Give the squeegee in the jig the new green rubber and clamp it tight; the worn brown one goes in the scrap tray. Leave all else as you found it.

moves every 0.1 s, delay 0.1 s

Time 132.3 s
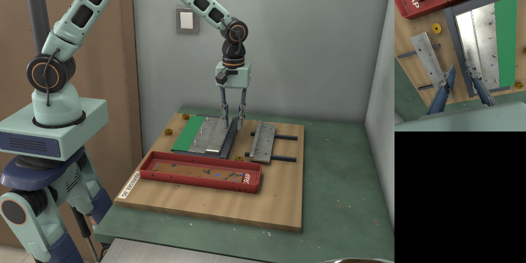C526 R531636544502600499403502524030e454517532

R537501498
R526504498500501500500
R515507499
R508510500
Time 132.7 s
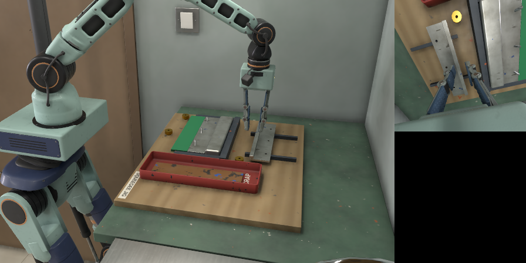C526 R545637543500600500403500525030e466528531

R503507500
hold
R500500500500500500500
hold
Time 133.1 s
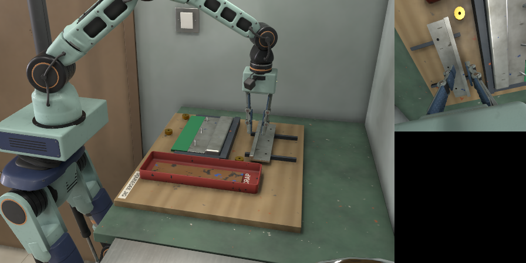C526 R546639543500600500403500525030e468530531

hold
hold
R500507499
R501514499
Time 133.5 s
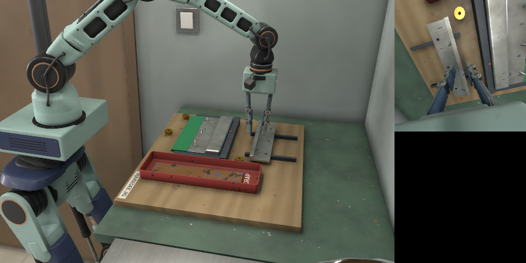C526 R546640543500600500403500525030e469531531

R501515500
R500511500
R499505500
hold
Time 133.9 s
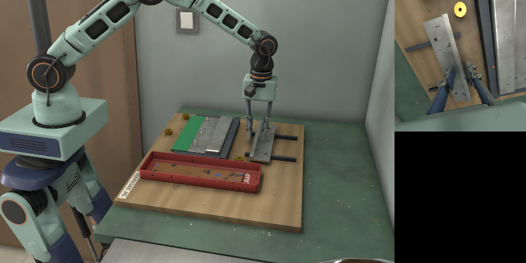C526 R547645543500600500403500525030e470533531

hold
R500501500500500500470
hold
hold
hold
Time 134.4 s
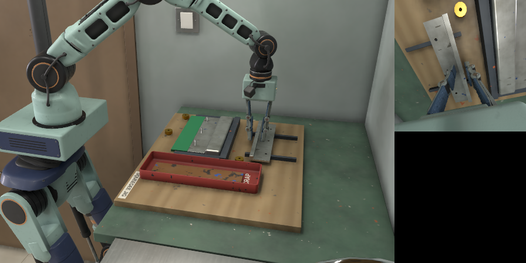C526 R547645543501600500403501525022e470533531

R500500500
hold
hold
hold
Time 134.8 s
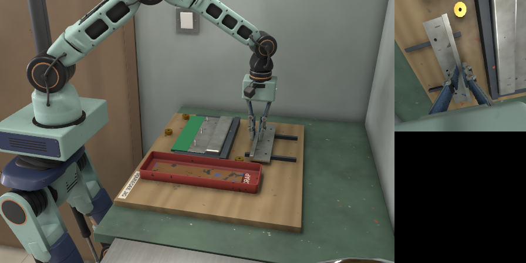C526 R546645543500600500403500525011e470533531

R500495500
R499486500
R495478501
R488474502
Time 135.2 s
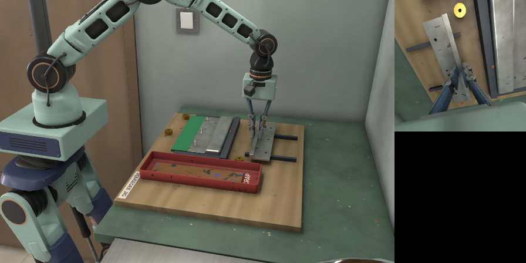C526 R546643543500600500403500525011e470532531

R478480504
R468488506
R458496507
R450498509
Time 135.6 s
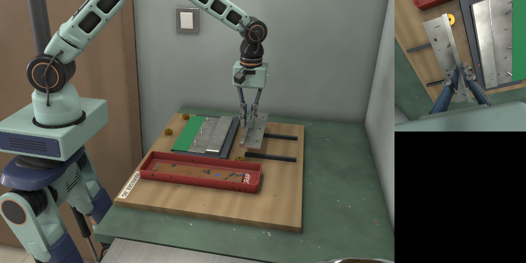C526 R537635544501600500403501525011e461523532

R445500509
R445500509
R446500509
R449500509
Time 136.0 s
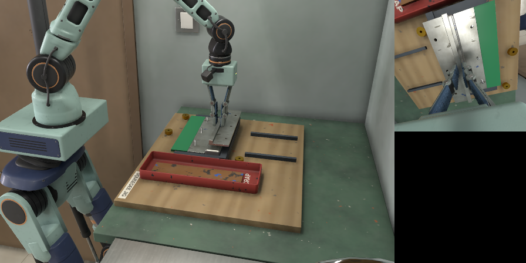C526 R515635549501600500403501525011e446512533

R458500508
R470500505500499501500
R483499503
R494499501
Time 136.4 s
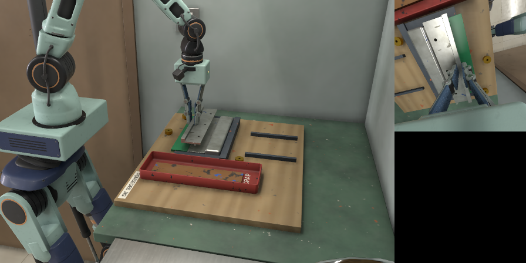C526 R496636552501600500403501524011e434506534

hold
hold
hold
hold
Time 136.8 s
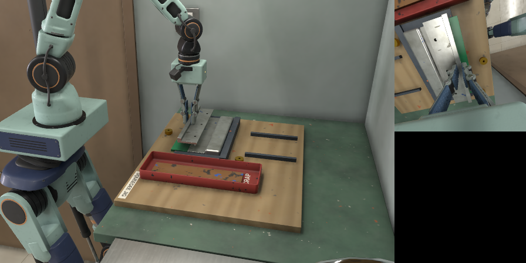C526 R495636553500600500403500524011e433506534

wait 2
R499502500
R499505500
R499506500
R500504500
R500502499
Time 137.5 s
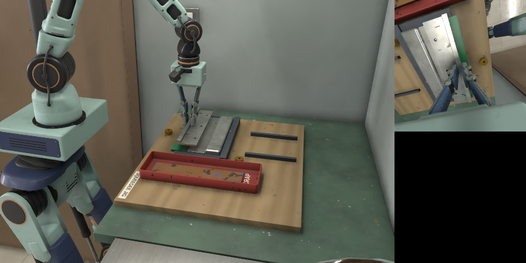C526 R494638553500600500403500524011e434506534

hold
hold
hold
R500503500
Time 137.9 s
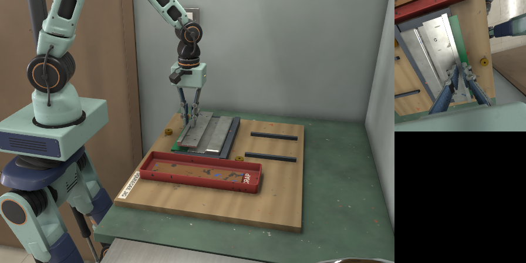C526 R494638552500600500403500524011e435506534

R500507500
R500508500
R500507500
hold
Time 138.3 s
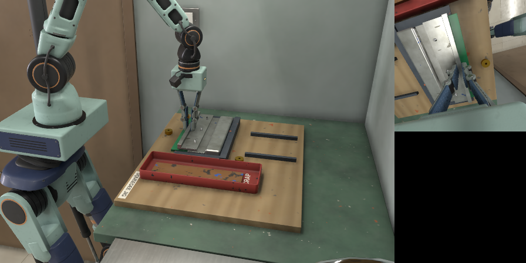C526 R495641552500600500403500524011e437507534

hold
hold
R500500500500500500512
hold
hold
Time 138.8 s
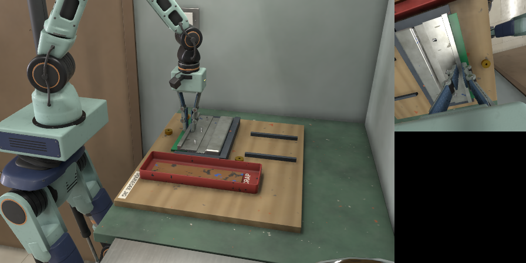C526 R494642552500600500403500524012e438507534

R500501500
R499496500500494500500
R499488501500484500500
R494484503500475500514
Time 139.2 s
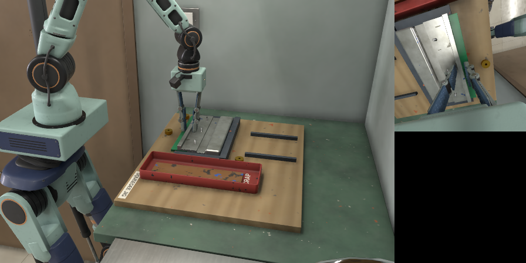C526 R494641553500600500402500521023e437507534

R487487506500470500500
R478493511500466500500
R469497516500459500500
R467502515500456500500
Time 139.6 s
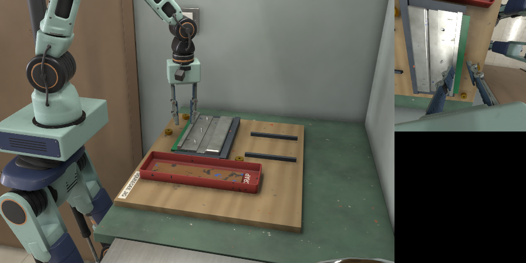C526 R489636555500600500403500477037e430504533

R474508512500459500500
R484514508500465501500
R492518504500471501500
R497515501500480500500
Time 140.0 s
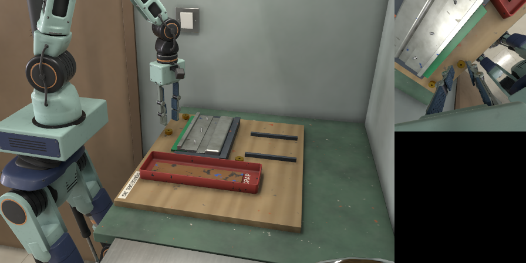C526 R478639561500600500433500426037e427503534

R500506500501491500500
hold
hold
R500500500
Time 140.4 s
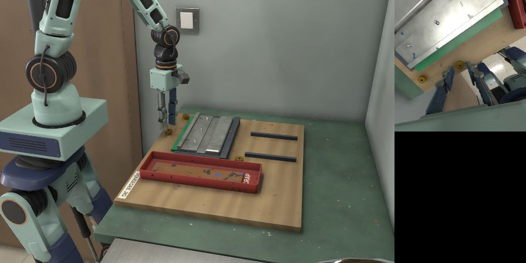C526 R477643561500600500448500414037e430504533

R500503500
R500509500
R500513500
R500512500
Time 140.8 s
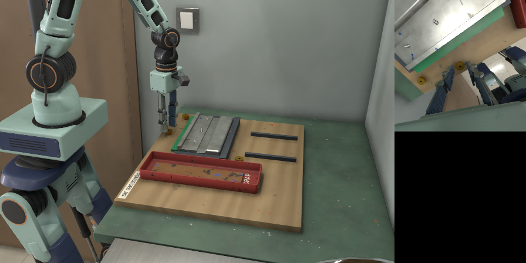C526 R477645561500600500448500415037e432505533

R500508501
hold
hold
hold
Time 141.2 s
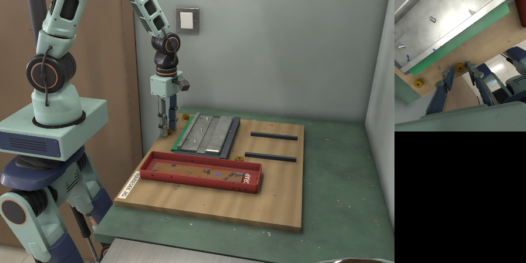C526 R477648561500600500448500415037e435506533

hold
R500500500499500500478
hold
R500500500500500500500
hold
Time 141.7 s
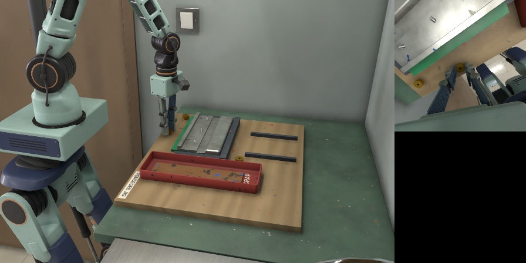C526 R477648562500600500448499415024e435506534

hold
hold
R500498500500499500490
R500489500500492500500
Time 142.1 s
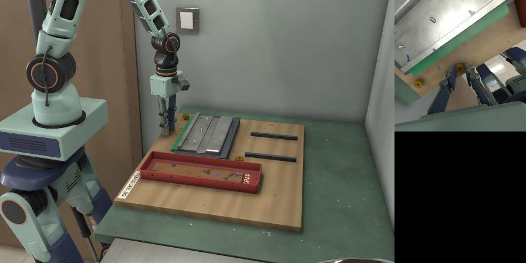C526 R477648561500600500448500415023e435506534

R501480499500484500500
R505475497500476500500
R511475495500471500500
R520482490500469500500e496499495
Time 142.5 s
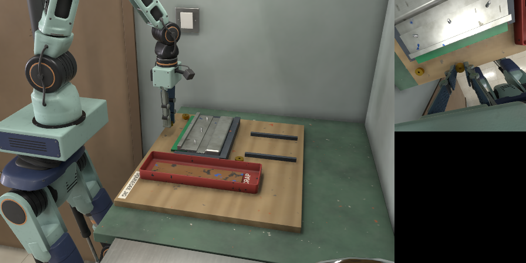C526 R479639560500600500474500403023e429504532

R528491485501468500500
R536497480501466500500
R538500478500465500500e528512474
R531501482500471500500e528516462
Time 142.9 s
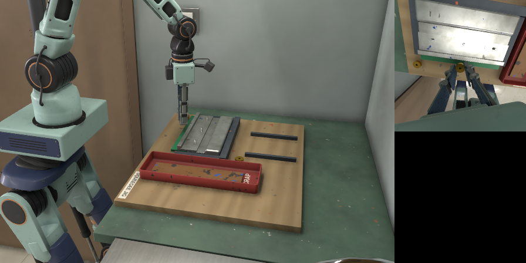C526 R492635553499600500523500403023e432505527

R522500487500480499500e521517458
R511499494500490498500e510511473
R503499499
R500500501
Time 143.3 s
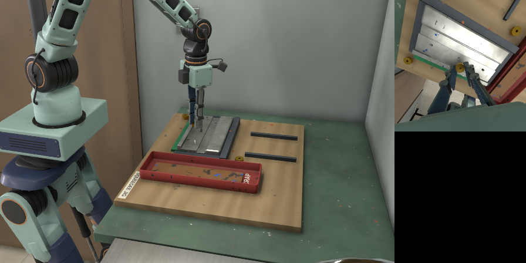C526 R500635548500600500547500412023e441512512

hold
hold
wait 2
R506500503e507505496
R511501505e514510491
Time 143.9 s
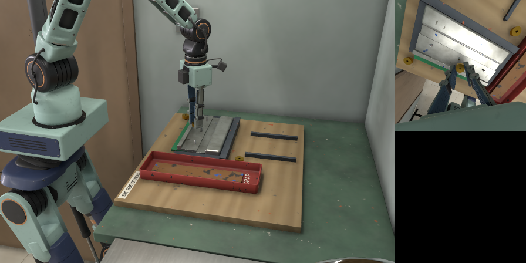C526 R500636548500600500547500411023e441512512

R511502504e514511491
R507503503e510509493
R503505502e508507494
R501506501e506506495
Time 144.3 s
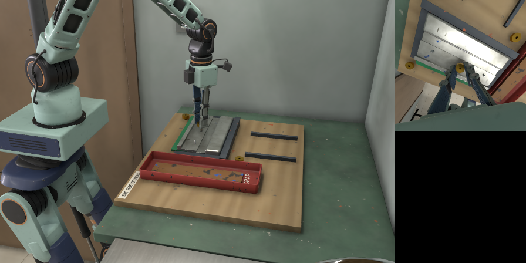C526 R504636550500600500547500411023e446516508

R500504500
hold
hold
hold
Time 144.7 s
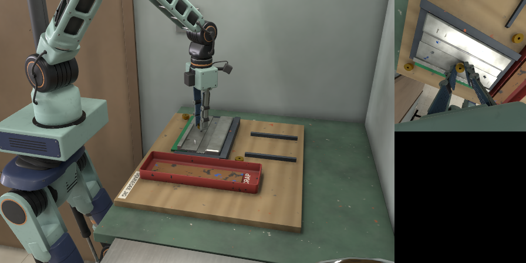C526 R504638550500600500546500411023e447517507

R500503500
R500505500e506506494
R500505500e506507491
R500502499500504500500e503504495
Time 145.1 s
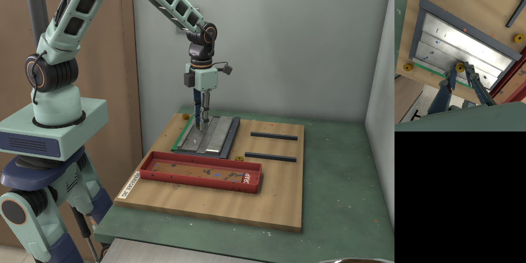C526 R504639550500600500547500411023e448518506

R500501500500525501500
R500501500500547501500
R500502500500557500500
R500502500499558500500e494489526
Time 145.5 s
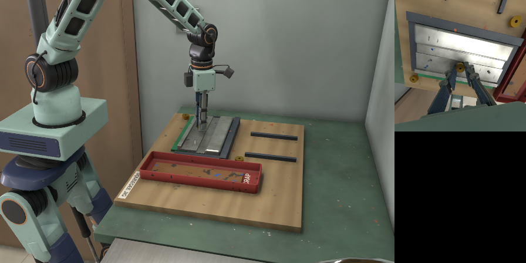C526 R504639550500600500512500401023e448517508

R500502500499559501500
R500502499500559501500
R500502499500559501500
R500502499499558501500
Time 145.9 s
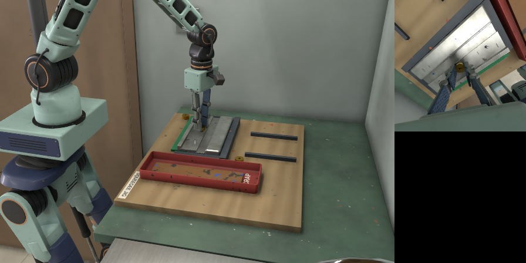C526 R504639550500600501431500428023e445513517

R500502499499559501500
R500502499499559501500
R500502499499559501500
R500502499499558501500
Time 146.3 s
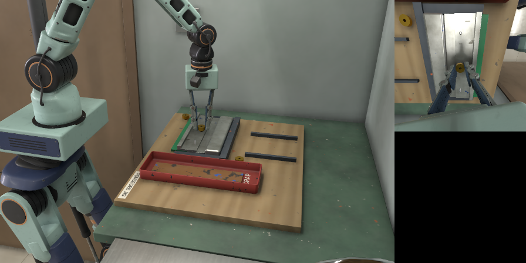C526 R504640550500600500400500508023e444511525

R500502499500559501500
R500502499500560501500
R500502499500559501500
R499501499500559501500
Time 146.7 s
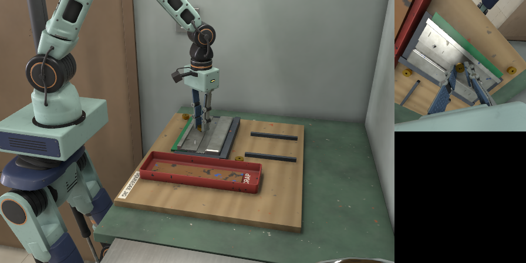C526 R504640550501600500443500582023e442510531

R499501499500558501500
R499501499500559501500
R499501499500559501500
R499501499500559501500
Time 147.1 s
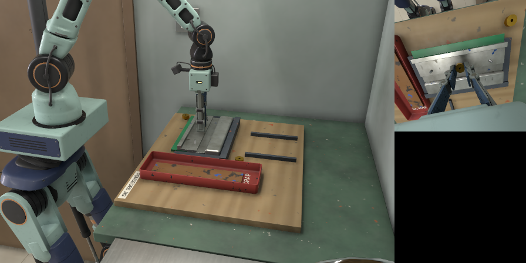C526 R504640550501600500526500596023e441509537

R499501499501559501500
R499501499501559501500
R499501500500559501500
R499501500500558501500
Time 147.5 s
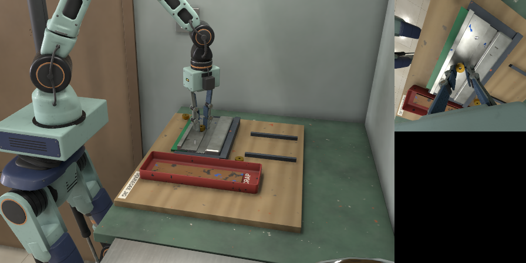C526 R504640550500600500592500540023e440509542

R499501500500559501500
R499501500500559501500
R499501500500559501500
R499501500500558501500
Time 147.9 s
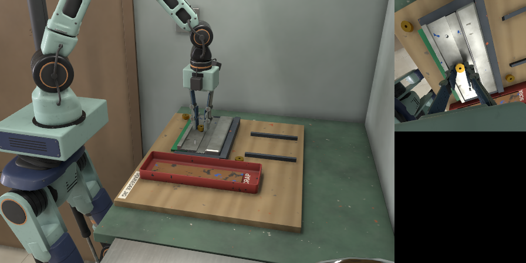C526 R504640550501600500589500454023e439509547

R500501500500559501500
R500501500500555501500
R500501500500535501500
hold
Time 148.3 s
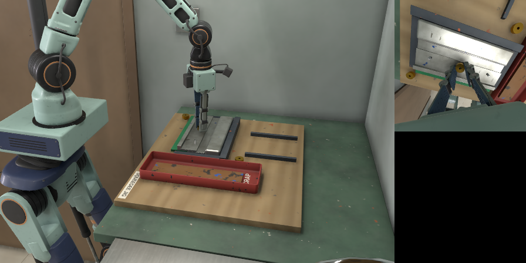C526 R503640550501600500523500403023e438510553

hold
hold
R500501499500500501511
hold
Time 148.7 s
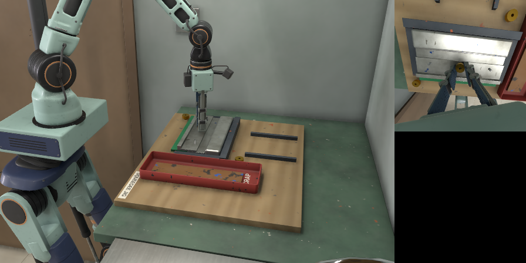C526 R503640551500600500513500401023e438510554

hold
hold
R500500501500486500500
R500500501500463500500
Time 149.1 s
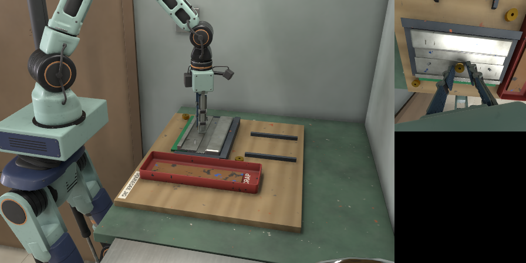C526 R503640550500600500512500401034e439511554

R500500500500447499500
R501500499501442499500
R500499500500441500500
R500499500500441500500
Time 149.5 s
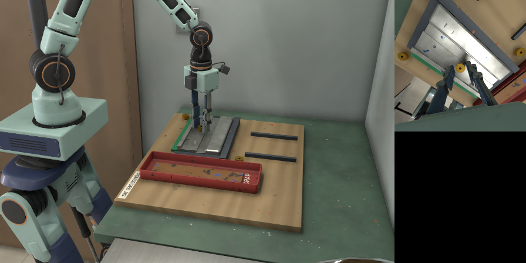C526 R503640550500600500573500432034e439510549

R500500500500442500500
R500500500500442500500
R501500500500441500500
R500500500500442500500
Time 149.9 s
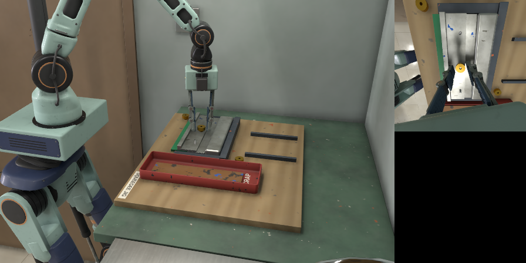C526 R504640550500600500599500513034e440509544

R500500500501442500500
R500500500501441500500
R500500500500442500500
R500500500500441500500
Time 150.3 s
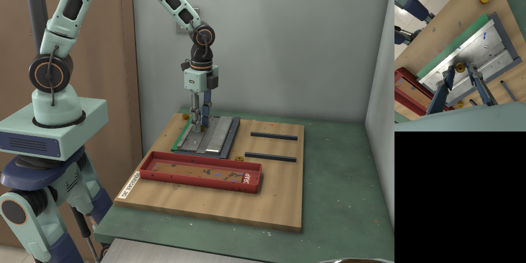C526 R504640550500600500553500585034e441509538

R500500500500441500500
R500500500500442500500
R500500500500442500500
R500500500501442500500
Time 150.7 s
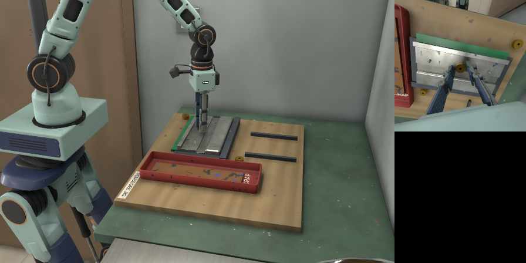C526 R504640550500600500467500595034e442510533

R500500500501442500500
R500500500500442499500
R500500500500441499500
R500500500500442500500
